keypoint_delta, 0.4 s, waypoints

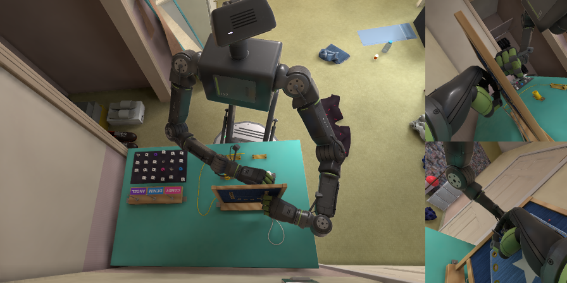R 92 1013 242, 61 68 -40, 69 -71 -17, 0, tips 17 37 106, 19 54 109, 6 43 74, -10 40 66, -21 39 59. L 60 1011 184, -66 68 33, 63 73 -25, 0, tips 19 -37 106, 20 -52 107, 7 -45 63, -11 -42 56, -22 -42 51. Base. Camera 1206, -13 91 41, 99 14 0

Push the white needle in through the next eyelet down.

R500500500500500500500500500t501508495i502491494m500500497r500500497l501500497 L500500500t502493497i502509494m500500500r500500500l501500500 B500500500
